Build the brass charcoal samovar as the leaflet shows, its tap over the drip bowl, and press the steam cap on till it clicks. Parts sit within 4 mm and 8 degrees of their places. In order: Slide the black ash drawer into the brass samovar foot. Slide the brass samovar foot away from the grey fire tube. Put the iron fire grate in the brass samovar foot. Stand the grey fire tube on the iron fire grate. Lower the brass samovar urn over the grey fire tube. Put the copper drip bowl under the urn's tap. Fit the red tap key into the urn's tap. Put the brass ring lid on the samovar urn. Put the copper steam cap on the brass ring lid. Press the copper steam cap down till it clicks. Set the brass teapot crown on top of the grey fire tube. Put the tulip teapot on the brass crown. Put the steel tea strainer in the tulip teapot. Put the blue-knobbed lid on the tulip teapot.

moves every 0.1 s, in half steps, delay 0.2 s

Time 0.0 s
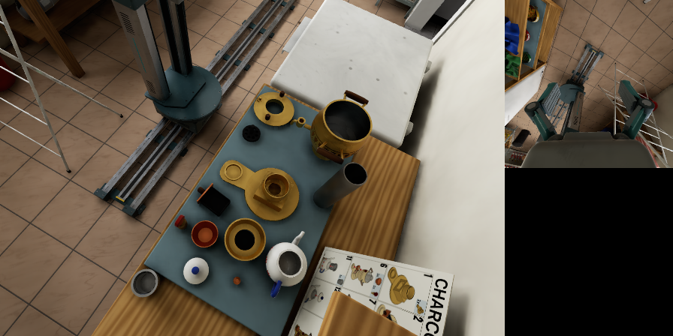C566 R353593315504600496400504493096e361543340

hold
R512508495498496499500
R533520486493490496500
R564538476488482493500
R594552467483474489500
R614562463480468487500
R625566464478466486500
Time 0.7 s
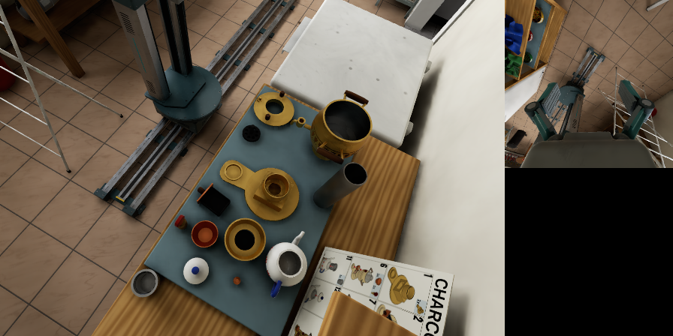C566 R361597312508599491401507485096e366548339

R631566465476466486500
R636564470474468485500
R638562474474468485500
R638558478475470484500
R639554481475470484500
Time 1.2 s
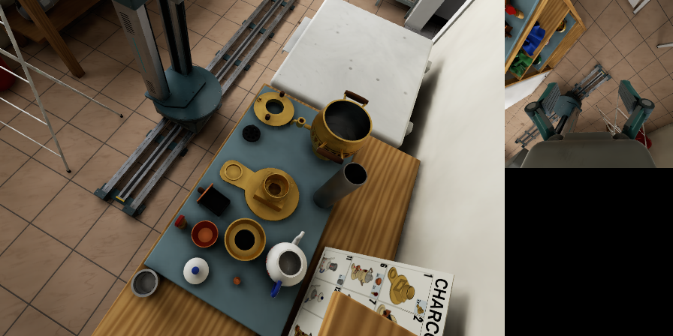C566 R387610306521595479409511461096e383562341

R640554486473470483500
R643550490473472483500
R642548496473472483500
R644544500473474483500
R644542504471476482500
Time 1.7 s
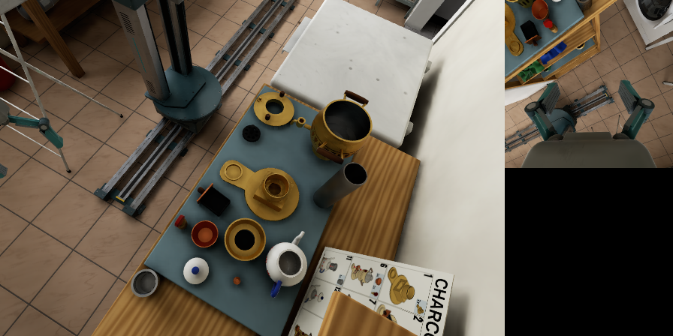C566 R415621303537588468420512442096e400575345

R645540510471478482500
R645538514471478482500
R646536522471480482500
R646532526470480481500
R645530532470482481500
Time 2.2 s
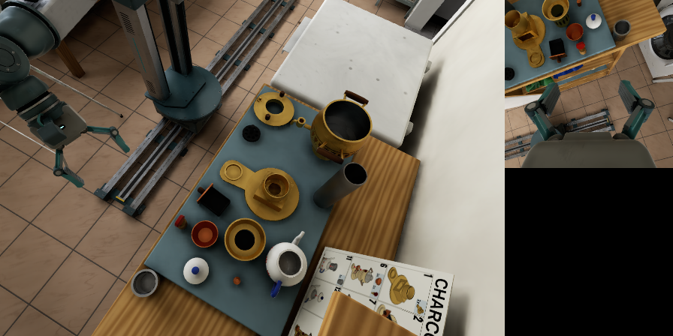C566 R444629305552575460432508427096e418589352

R643526536470484481500
R626524536473488483500
R602518534478492486500
R569512524485494490500
hold
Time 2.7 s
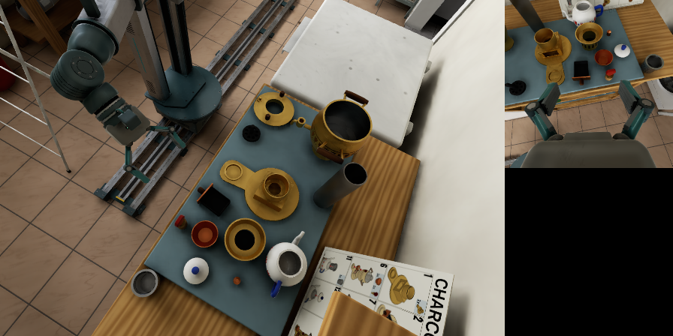C566 R470634312565560452440501420096e435601364

hold
hold
hold
R502528501500500500460
R504560500500500500460
R508594502500500500460
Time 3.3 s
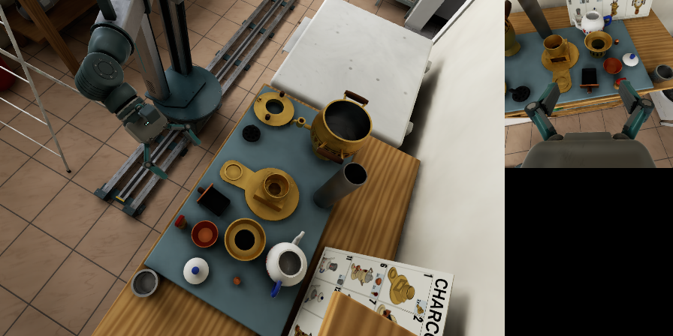C566 R475635313567556451441500419096e438604366

R508612502
R508606502500500500460
R506586501500500500460
R503554502
R502528501
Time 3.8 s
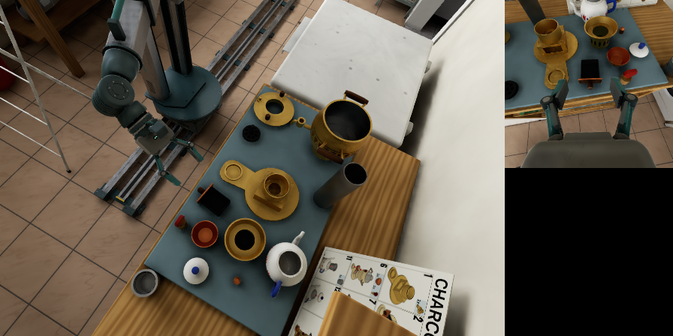C566 R476653314567556451441500419057e439620366

R500510500500500500500
hold
hold
hold
hold
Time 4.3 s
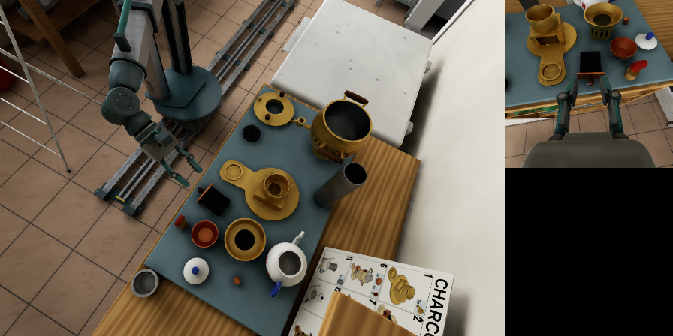C566 R477658314567556451441500419038e439623366

hold
R508520490
R515538481
R520552477
R522554478
R519550483
R517544486
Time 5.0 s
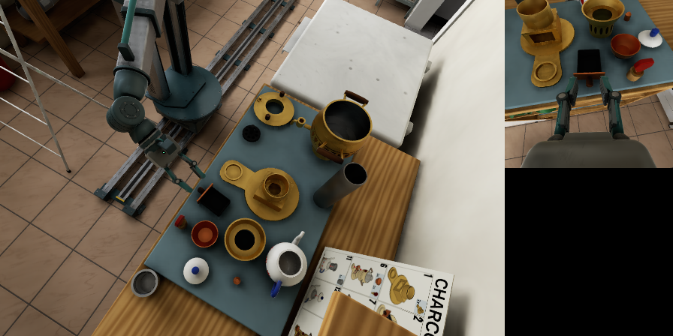C566 R479665311567556451441500419038e441629363

R512528491
hold
hold
R500502500
hold
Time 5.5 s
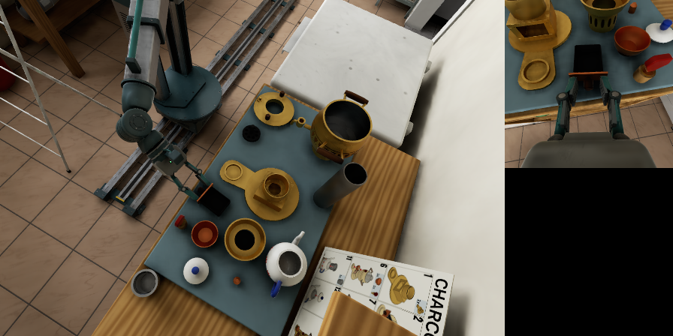C566 R482670309567556451441500419038e443634361

hold
R500500500500500500462
hold
hold
hold
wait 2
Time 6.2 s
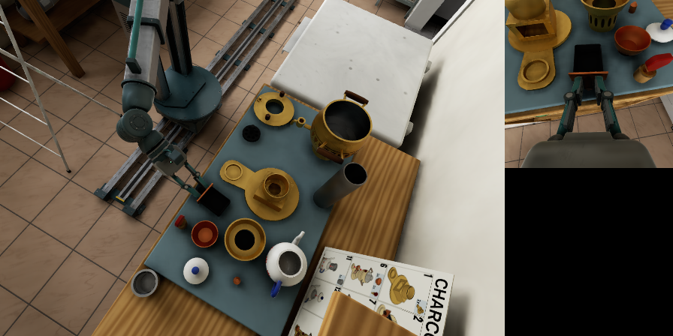C566 R482671309567556451441500419015e443634361

hold
hold
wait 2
R504478505500498500500
R514458512500496500500
R541458534500492500500
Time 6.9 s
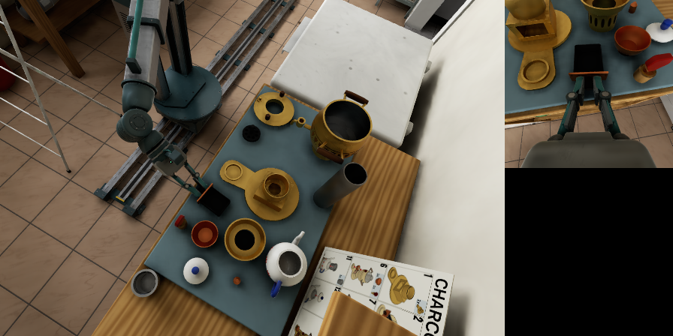C566 R482670309567556452442500419015e443634361

R570472559500486500500
R589490575500482500500
R594500578500482500500
R578504566501484498500
R561506550501488498500
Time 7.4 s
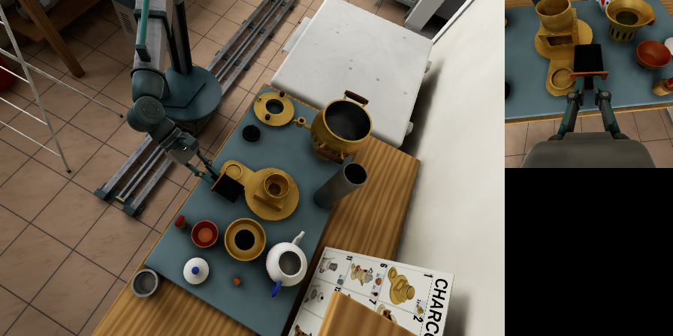C566 R494665319571556457449500414015e452629368

R535504531
hold
R506500506
hold
hold
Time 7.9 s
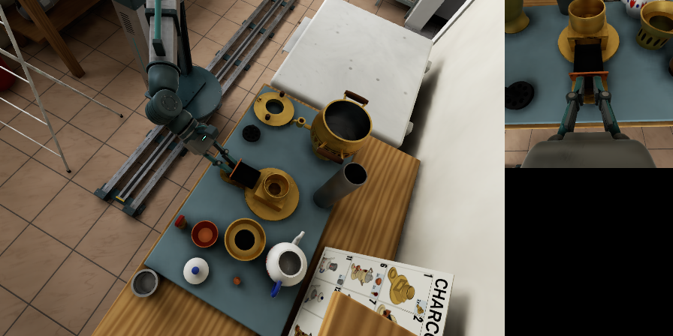C566 R502666326573556461453500412015e458630372

hold
R507500495500498500500
R517502489
R526502487
R529502484
R537500482
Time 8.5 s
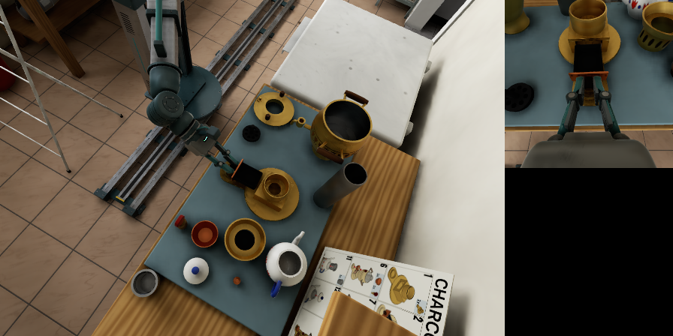C566 R504666325574556462454501411015e459630371

R548500476
R558500470
R560502467
R553502470
R546502475
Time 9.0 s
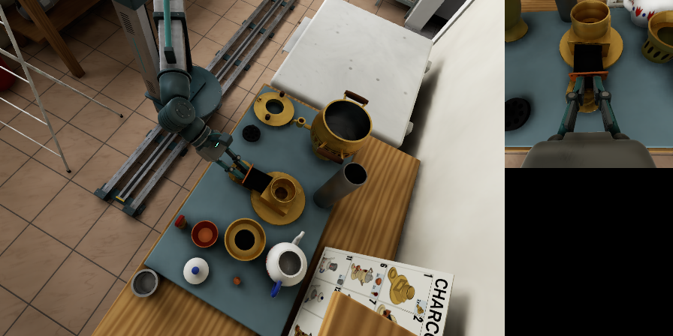C566 R513666321574556463455501411015e467630366

R536502481
R527502485
hold
hold
R504502497
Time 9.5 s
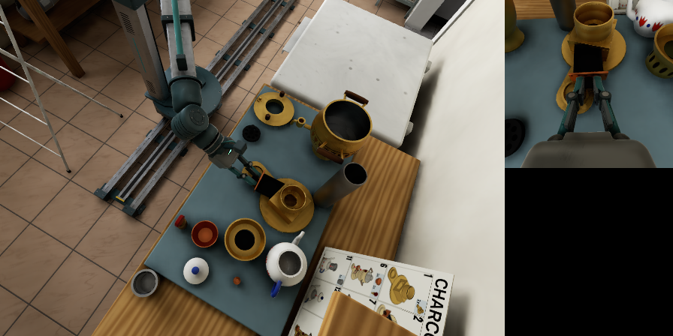C566 R519666317574556463454501411015e473630362

hold
hold
R500500500500500500500
hold
hold
hold
R500500500500500500517
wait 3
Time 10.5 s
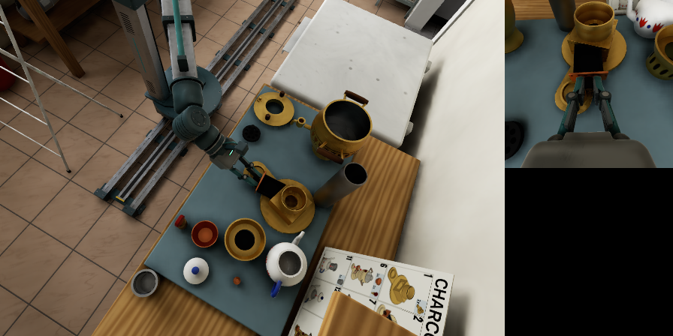C566 R520666317574556463455501411019e473630362

hold
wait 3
R486486508
R470470520499502502500
R460454544499506502500
R461450570499512502500
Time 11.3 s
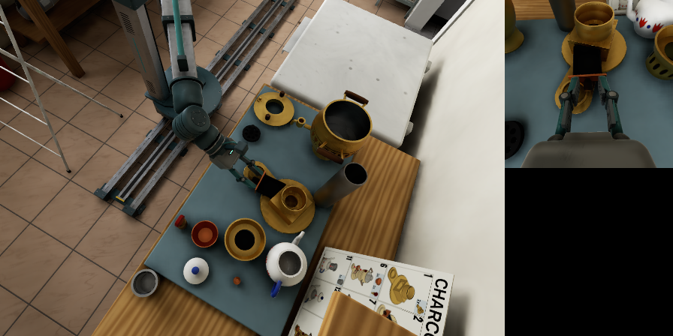C566 R519666317574556463455501411032e472629363

R477456599500520500500
R492466621501526503500
R504474637501530503500
R508478642501532503500
R508478637501530503500
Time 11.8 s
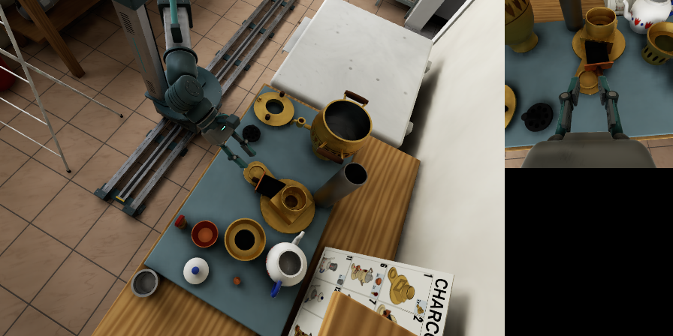C566 R513657334569557455445500417032e470621387

R508480626502528501500
R507484602502522501500
R505488578502518501500
R502492547
hold
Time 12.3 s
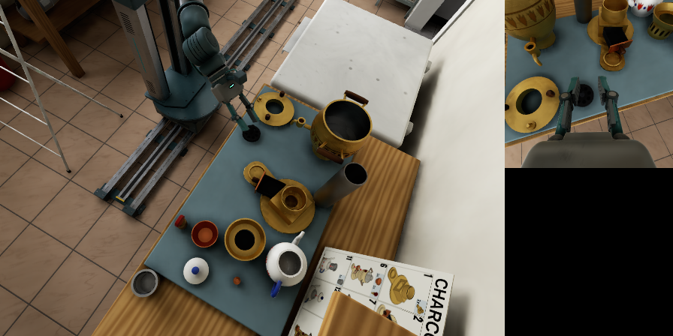C566 R515653359558558443430500429032e475617416

R501498507500502500500
hold
hold
hold
R506520490500500500506
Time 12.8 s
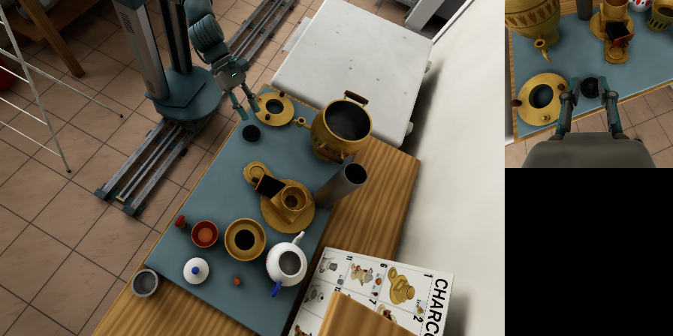C566 R515652363556559441427500431032e476616420

R509538480
R514552476
R513554477
R512548482
R511542488
R508528490
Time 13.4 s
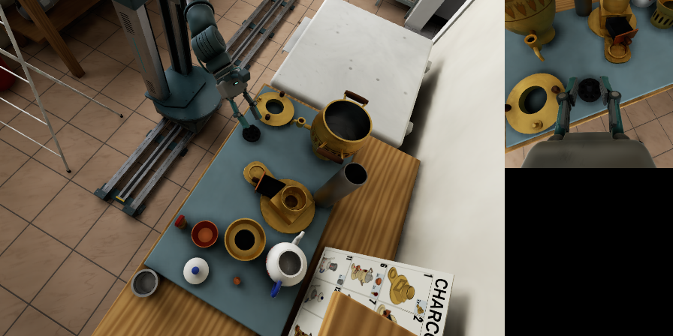C566 R517660359556559441427500431038e478623416

hold
R501506498
hold
hold
hold
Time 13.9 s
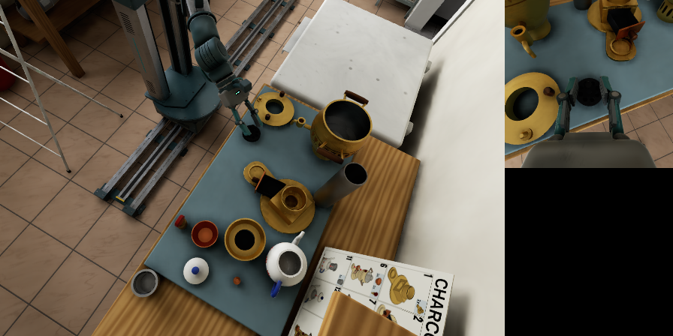C566 R518665358556559441427500431038e479626415

R500500500500500500462
hold
hold
hold
hold
hold
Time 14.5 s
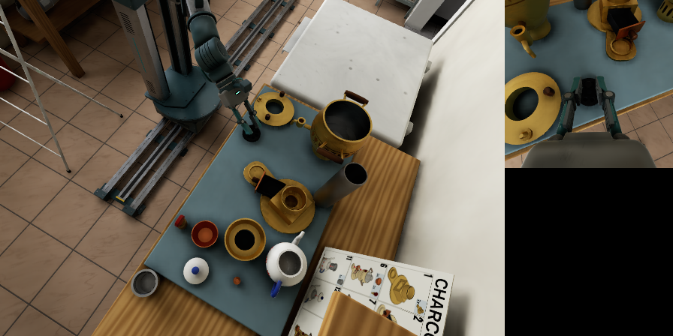C566 R518665358556559441427500431012e479626415

hold
hold
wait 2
R500500500500500500527
hold
hold
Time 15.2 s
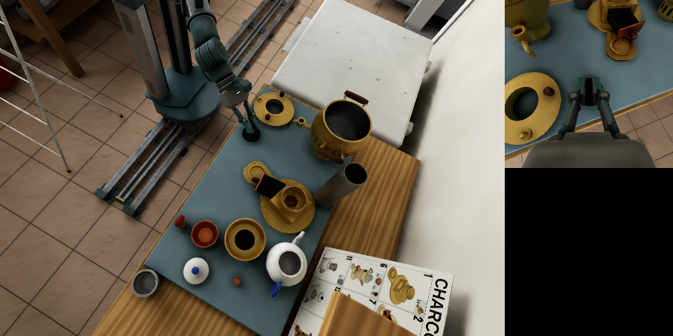C566 R518665358556559441427500431011e479626415

hold
hold
hold
R498486503
R493464508
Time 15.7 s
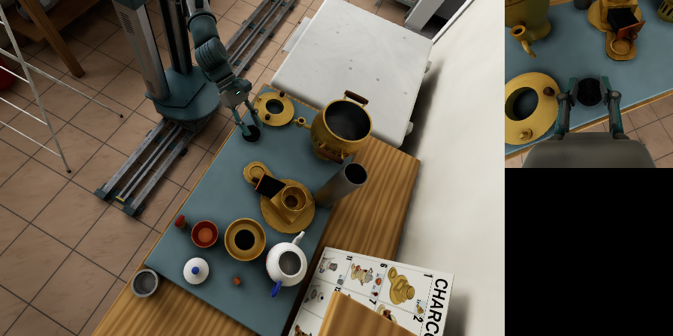C566 R518665358556559441427500431038e479626415

R490442497500496500500
R490428472499490497500
R495426435496482495500
R500434402494474494500
R503444378492470493500
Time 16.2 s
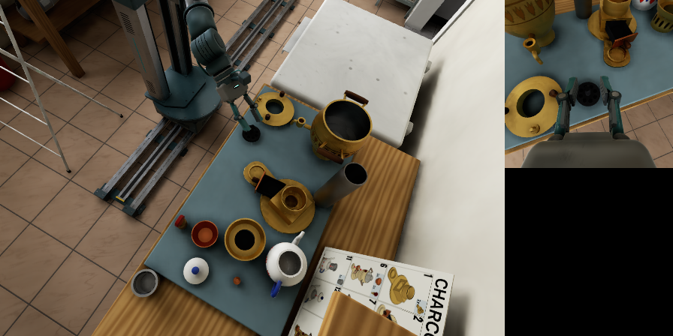C566 R517654355558558443430500428038e476618411

R506448366493468492500
R508452367491468491500
R506454373491470491500
R506460391492474493500
R505468413494480494500
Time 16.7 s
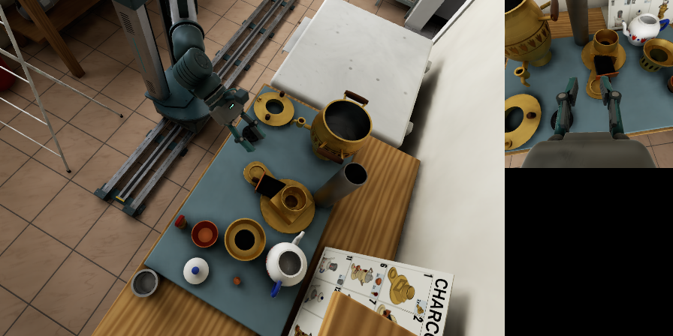C566 R518644330572552454447499415038e472613381

R503478440497486496500
hold
R501494487
hold
hold
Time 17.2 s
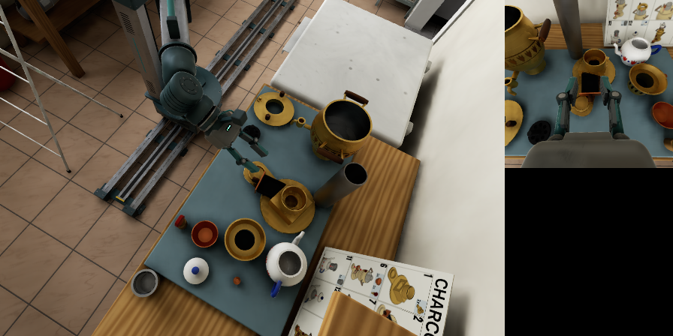C566 R519640318577549461455499411038e470610365

hold
R498522499
R496548500
R493576501499500502500
R492592502
R494598503
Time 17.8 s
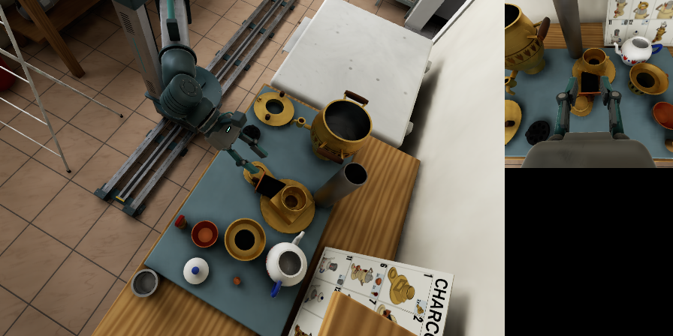C566 R518643318578549461455499411038e470615365

R496594500499500502500
R502582497
R507568495
R513552493
R513540493
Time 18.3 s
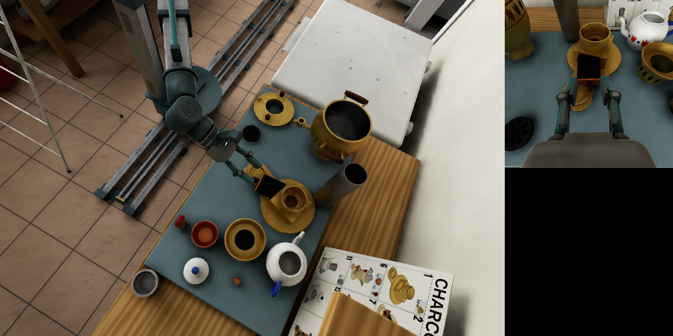C566 R517661318577550460455497411038e470630365

R509526496
R504514497
hold
hold
hold
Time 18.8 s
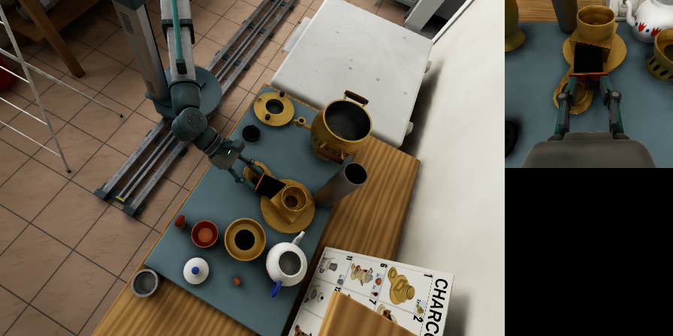C566 R519668317577550460455497411038e471635364

R500500500500500500462
hold
hold
hold
hold
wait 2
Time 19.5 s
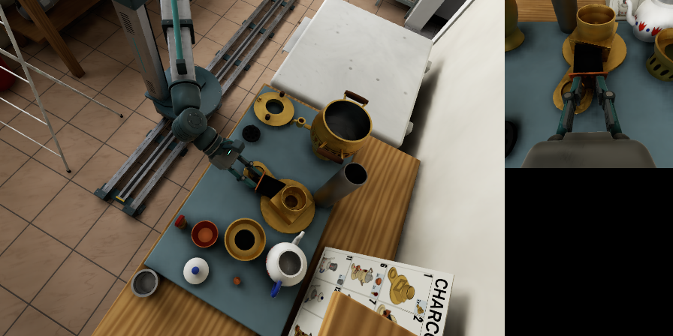C566 R519668317577550460455497411015e471635364

hold
hold
hold
R501498503502504501500
R501496507503508504500
R500494512504512505500
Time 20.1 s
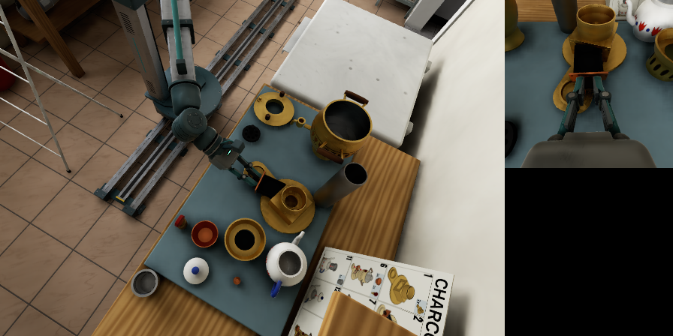C566 R519668317577550460455497411015e471635364

R500492512506512506500
R500492512506512506500
R500492512506512506500
R500492512504514505500
R500492512505514503500
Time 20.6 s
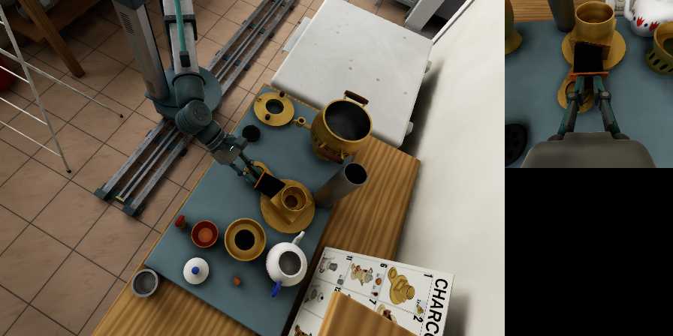C566 R519667319572554456448499414015e474631368

R501494514503516502500
R500494516502516501500
R501498519502518501500
R501498519500520500500
R502500517500520500500
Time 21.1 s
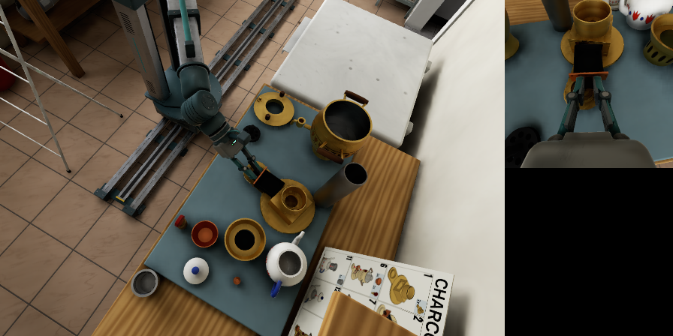C566 R520666322565557450439500420015e477629375

R502498517500520500500
R500498516500518500500
R501498514500514500500
R501498510500510500500
hold
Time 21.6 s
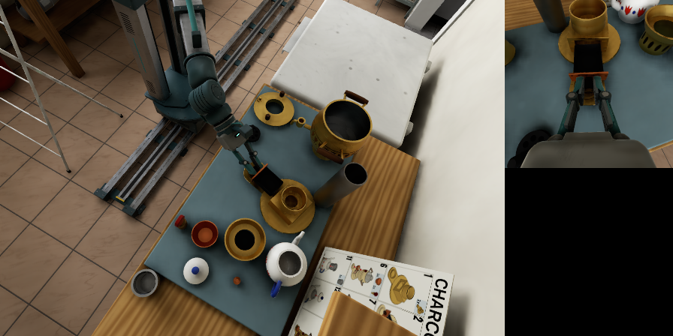C566 R520666326558557442430500429015e480629382

hold
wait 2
R507500492
R513502484
R521502479501500503500
R523502476
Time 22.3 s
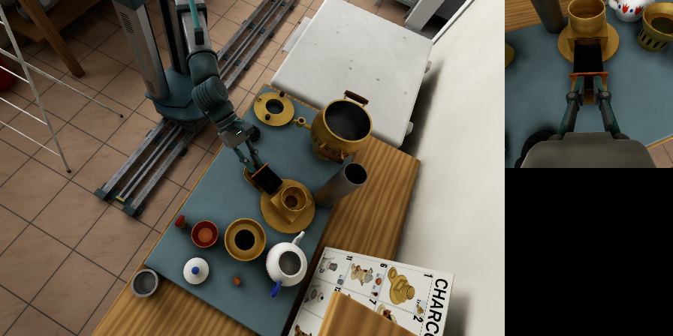C566 R520665326557557441428500431015e482629383

R528500470
R534500464
R542500457
R545500456
R540500461
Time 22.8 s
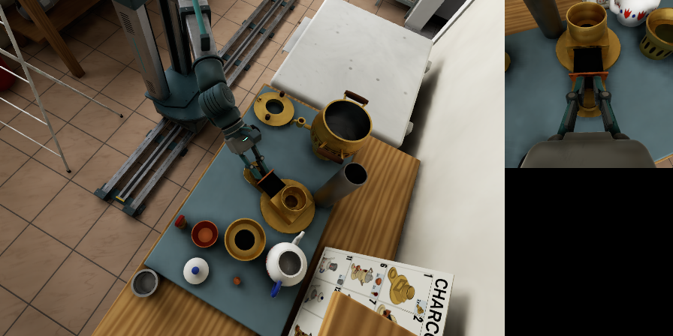C566 R526666320556558441428499431015e487629376

R532500467
R524502474
R517502482
hold
R505500496
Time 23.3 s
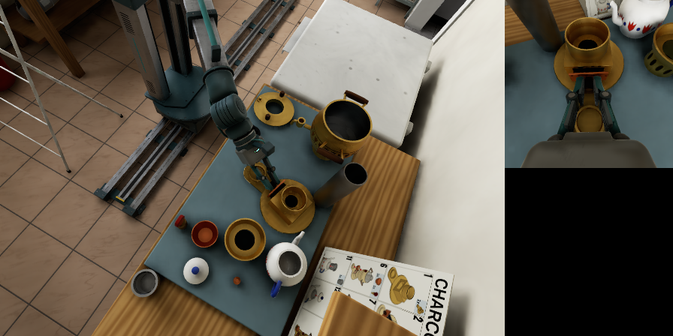C566 R533666313556558441428499431015e493629369

hold
hold
R501500498
R504500497
hold
hold
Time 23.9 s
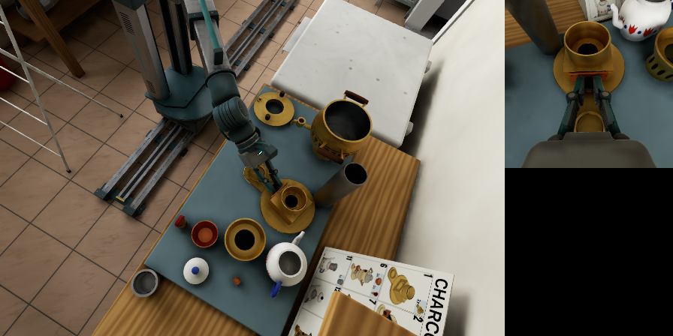C566 R534666312556558441428499431015e494629369

R501500498500500500540
R501500498500500500540
R501500498500500500540
R500500500500500500540
R500500500500500500540
R500500500500500500540
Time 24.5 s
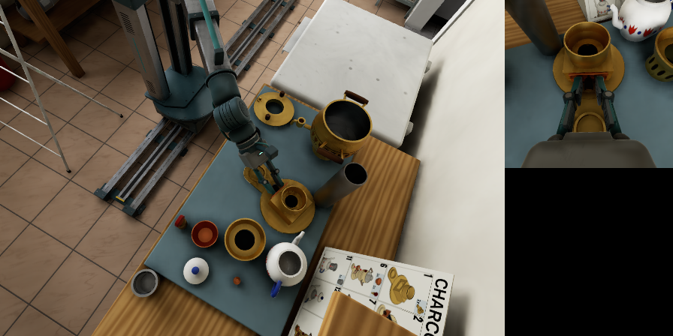C566 R534666312556558441428499431034e494629369

R500500500500500500538
hold
hold
hold
R500496500
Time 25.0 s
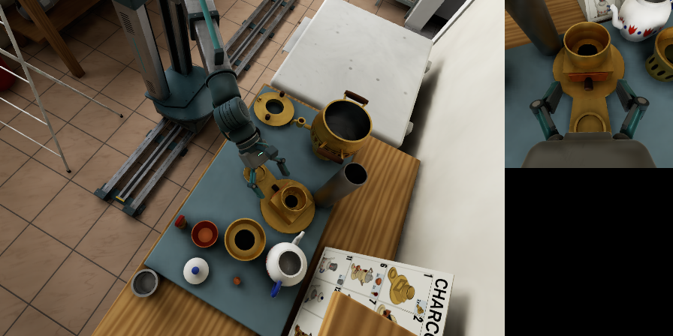C566 R534666312556558441428499431092e494629369

R499478502
R500456500
R509446491499500497500
R521448479
R532470467
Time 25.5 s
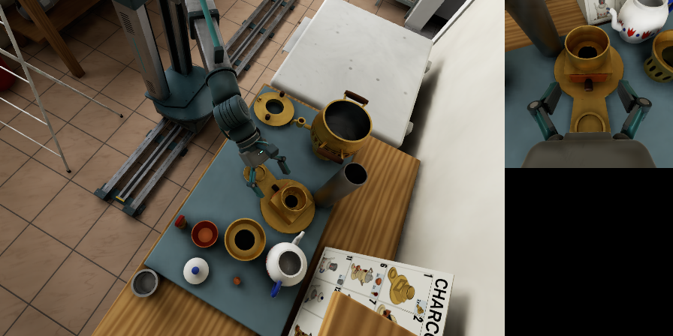C566 R534662312556558441428499431092e494625369

R539490458
R543504455
R544510454
R540512456500498500500
R537512463
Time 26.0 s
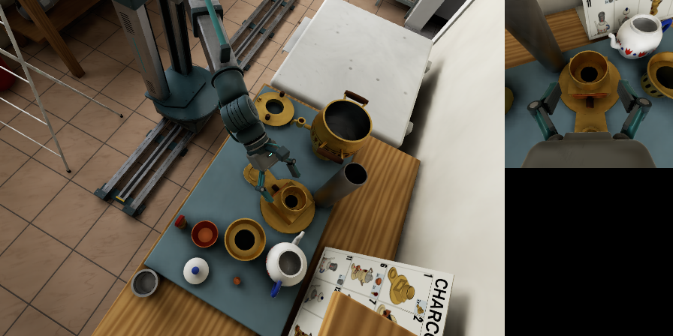C566 R541658305557557441428500431092e501623361

R525508475
R514504487
hold
R501500498
hold
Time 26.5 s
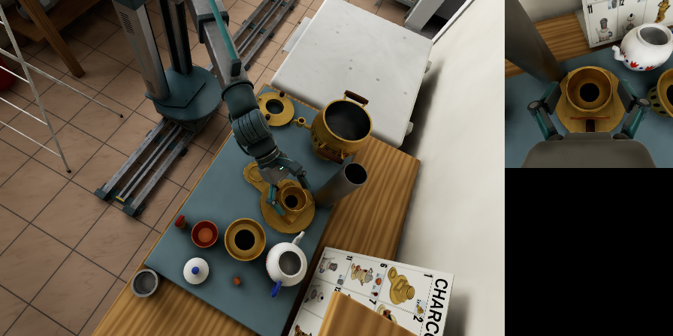C566 R546660299557558441428500430092e505624356

hold
R500500500501500498466
hold
hold
hold
hold
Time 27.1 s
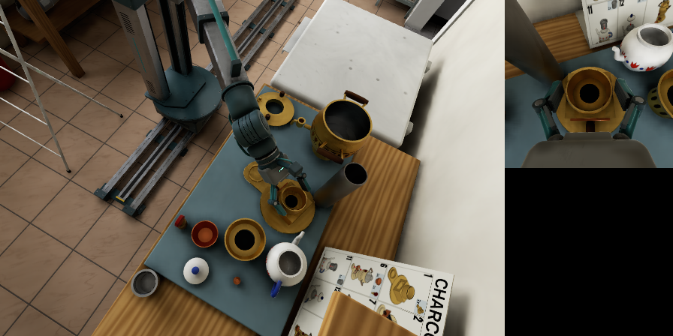C566 R546660299557557442428501430073e505624355

hold
hold
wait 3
R494498506500496500500
R487498511500490500500
R479498518500482500500
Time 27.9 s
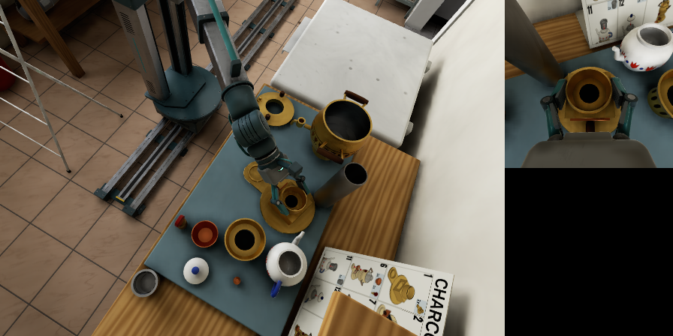C566 R546660299557557441428501430071e505624355

R471498523500478500500
R466498524500476500500
R465496526499476502500
R465496526499474502500
R465496526499474502500
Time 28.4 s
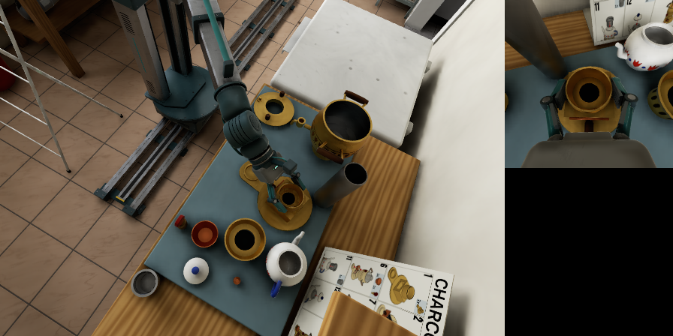C566 R543660302564557448437501422071e497625355

R466494524498476499500
R469494524500480500500
R473496519500482500500
R478496515
R485496510500492500500
